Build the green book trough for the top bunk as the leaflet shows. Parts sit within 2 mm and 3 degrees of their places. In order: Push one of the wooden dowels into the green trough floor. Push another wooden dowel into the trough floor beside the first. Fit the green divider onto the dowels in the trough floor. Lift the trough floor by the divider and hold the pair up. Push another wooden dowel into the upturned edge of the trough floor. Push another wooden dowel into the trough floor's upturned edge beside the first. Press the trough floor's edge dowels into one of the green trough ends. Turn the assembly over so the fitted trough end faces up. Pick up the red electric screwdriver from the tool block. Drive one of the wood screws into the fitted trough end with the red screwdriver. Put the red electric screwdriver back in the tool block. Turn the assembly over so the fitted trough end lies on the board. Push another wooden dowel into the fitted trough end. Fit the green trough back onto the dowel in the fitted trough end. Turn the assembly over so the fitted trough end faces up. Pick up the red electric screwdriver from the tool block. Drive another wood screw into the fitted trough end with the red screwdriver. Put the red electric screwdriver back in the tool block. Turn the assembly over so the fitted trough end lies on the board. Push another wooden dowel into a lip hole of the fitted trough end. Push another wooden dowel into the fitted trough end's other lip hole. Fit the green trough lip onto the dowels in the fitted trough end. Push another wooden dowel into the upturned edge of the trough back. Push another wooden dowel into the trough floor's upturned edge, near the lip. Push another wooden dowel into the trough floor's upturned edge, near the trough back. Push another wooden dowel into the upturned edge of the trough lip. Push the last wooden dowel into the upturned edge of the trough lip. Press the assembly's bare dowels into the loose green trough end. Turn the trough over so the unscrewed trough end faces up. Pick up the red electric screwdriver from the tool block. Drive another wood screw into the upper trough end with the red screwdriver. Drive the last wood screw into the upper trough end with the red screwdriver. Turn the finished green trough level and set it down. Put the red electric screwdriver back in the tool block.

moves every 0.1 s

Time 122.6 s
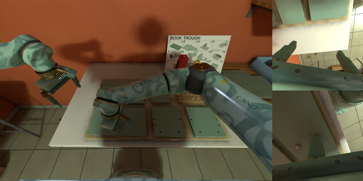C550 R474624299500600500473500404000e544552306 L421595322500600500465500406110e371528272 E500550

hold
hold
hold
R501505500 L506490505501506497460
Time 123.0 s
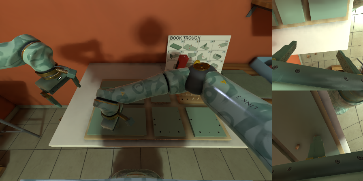C550 R474624299500600500473500404000e544551306 L421595322500600500464500407109e371528272 E500550

R501499500 L512481510503512493460
R500494500 L516480512503515491460
R503489502500499500540 L517484511503516490465
R517487513501497500540 L518487511504516490500
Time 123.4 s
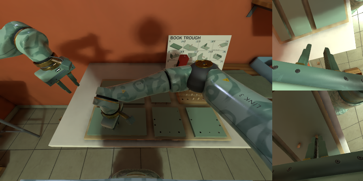C550 R475622299500600500474500403006e545550306 L427587326512599502447508415035e372527272 E500550

R532488526501495499540 L517489511504516490500
R540493533500494499540 L517490510504517490500
R542498536500495499540 L517491509504517490500
R542501536500496499517 L516492509504516490500
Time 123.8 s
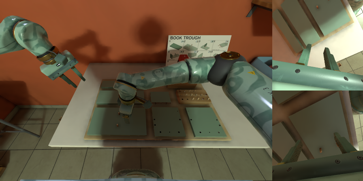C550 R493619314501600501482501402093e560544308 L435583331529596503429523434035e373528274 E500550

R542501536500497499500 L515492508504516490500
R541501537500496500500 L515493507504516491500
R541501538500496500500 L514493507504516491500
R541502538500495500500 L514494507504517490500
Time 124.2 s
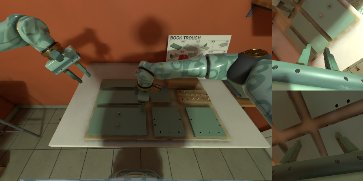C550 R508620328501600500487501401093e573542307 L441580334541591500420535451035e375529277 E500550

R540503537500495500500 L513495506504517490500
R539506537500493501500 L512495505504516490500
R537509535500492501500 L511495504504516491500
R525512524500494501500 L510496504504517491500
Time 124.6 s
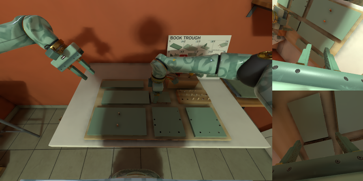C550 R527623345500600500498500400093e581543305 L446578337554584492417551477035e377531280 E500550

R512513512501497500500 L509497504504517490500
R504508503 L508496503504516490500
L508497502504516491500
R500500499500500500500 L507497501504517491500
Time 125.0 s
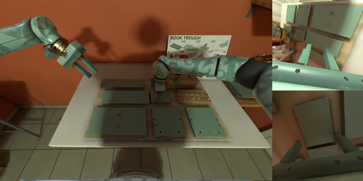C550 R529626347500600500500500400093e581545304 L450577339562576481422563500035e381534285 E500550

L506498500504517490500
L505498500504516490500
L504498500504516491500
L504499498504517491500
